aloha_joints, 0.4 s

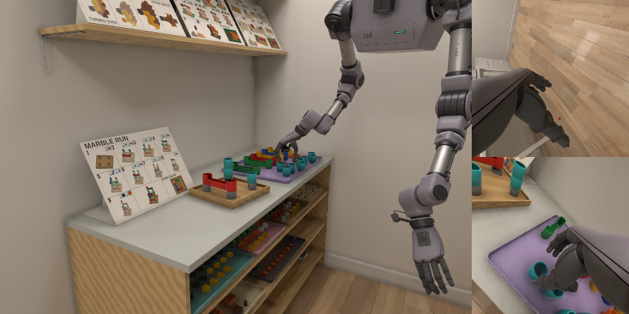R joints -47 10 99 -41 -42 93, 142 -396 832, 0 0 -100, 56 -83 0, 50, tips 15 14 124, 23 79 125, 5 79 125, -11 40 66, -27 38 59. L joints 8 9 39 147 37 -152, 323 352 661, -39 37 -84, -91 -28 31, 96, tips 15 12 123, 26 -105 124, 5 -106 125, -16 -106 122, -40 -102 103. Torso joints 636. Base. Camera 1304 647 1224, -61 -75 -24, -78 63 0
[0.147, 0.151, 0.673, 2.574, 0.642, -2.652, 1.00, 0.015, 0.012, 0.123, 0.026, -0.105, 0.124, 0.005, -0.106, 0.125, -0.016, -0.106, 0.122, -0.040, -0.102, 0.103, -0.812, 0.170, 1.721, -0.722, -0.726, 1.627, 0.52, 0.015, 0.014, 0.124, 0.023, 0.079, 0.125, 0.005, 0.079, 0.125, -0.011, 0.040, 0.066, -0.027, 0.038, 0.059, 0.636, 0.000, 0.000, 0.000]

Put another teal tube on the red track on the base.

[0.147, 0.151, 0.673, 2.573, 0.642, -2.652, 1.00, 0.015, 0.012, 0.123, 0.026, -0.105, 0.124, 0.005, -0.106, 0.125, -0.016, -0.106, 0.122, -0.040, -0.102, 0.103, -0.744, 0.160, 1.550, -0.795, -0.643, 1.715, 0.51, 0.015, 0.015, 0.124, 0.024, 0.078, 0.125, 0.005, 0.079, 0.125, -0.011, 0.040, 0.066, -0.027, 0.038, 0.059, 0.636, 0.000, 0.000, 0.000]
